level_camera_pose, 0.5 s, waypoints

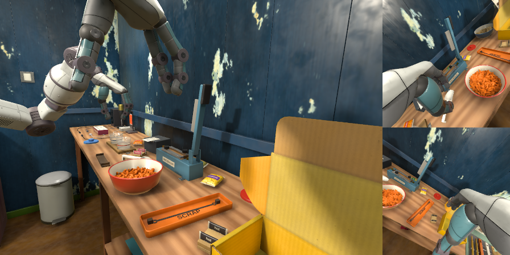R -93 -14 304, 0 100 0, 81 0 59, 119, tips 21 -14 152, 30 130 154, 6 130 155. L -307 96 776, 1 100 0, -96 1 -27, 38, tips 22 -28 153, 33 -88 155, 9 -87 154. Base. Camera 345, 0 18 98, 100 -2 0
R477496326500600500581500559119t500500500i500500500m500500500 L423524444501600500404501473038t500500500i500500500m500500500 B500500500

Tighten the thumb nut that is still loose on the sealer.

L419522443501600499404500472039
